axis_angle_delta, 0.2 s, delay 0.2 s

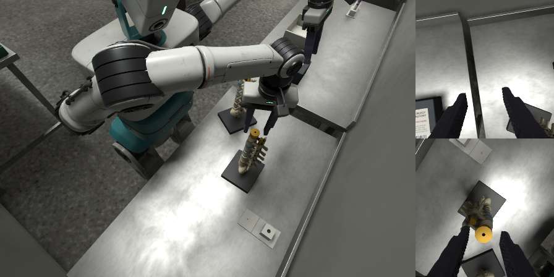R 416 50 327, 0 0 -100, -89 -46 0, 49. L 426 420 365, 25 0 -97, 0 -100 0, 56. Base. Camera 495 -337 873, -28 43 -86, 82 58 2

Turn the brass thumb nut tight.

right position: -3.6 -6.8 3.2; rotation: -0.01 0.00 1.00 26.8; gripper: 9.4
left position: 0.0 0.0 0.0
base: 0.0 0.0 0.0
